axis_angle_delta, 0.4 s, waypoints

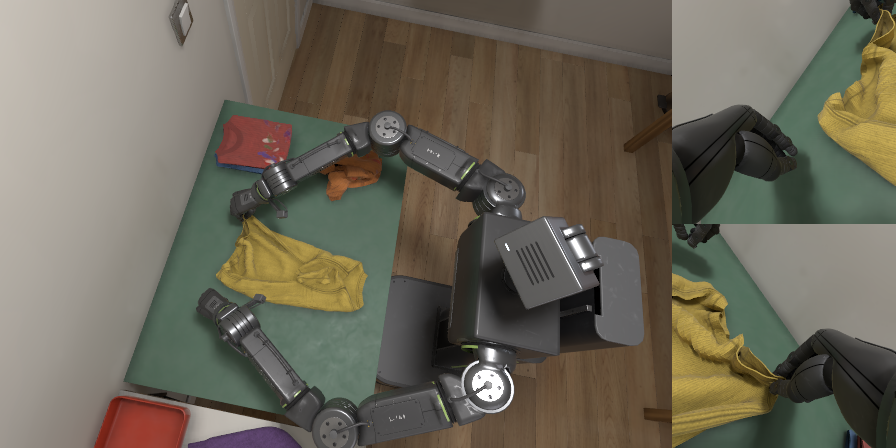R 699 -117 56, 12 6 -99, 89 43 14, 0, tips 13 33 105, 18 44 106, 4 42 105, -11 38 103, -23 40 92. L 696 130 57, 12 -6 -99, -90 41 -13, 0, tips 12 -34 104, 19 -46 106, 3 -46 105, -11 -46 103, -24 -48 93. Base. Camera 423 269 1155, 1 -36 -93, -98 -20 7

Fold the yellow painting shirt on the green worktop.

right position: 0.3 -0.4 -0.6; rotation: -0.55 0.83 0.01 0.7; thumb: 0.2 2.1 -0.9; index: -0.2 -1.4 -0.5; middle: 0.0 -0.4 -0.3; ring: 0.0 0.0 0.0; little: 0.0 0.0 0.0
left position: 0.0 -2.2 0.3; rotation: 0.17 0.45 0.88 4.0; gripper: 4.2; thumb: 0.0 2.2 0.0; index: 0.0 -2.1 0.0; middle: 0.0 -2.0 0.0; ring: 0.0 -2.0 0.0; little: 0.1 -1.9 -0.1
base: 0.0 0.0 0.0
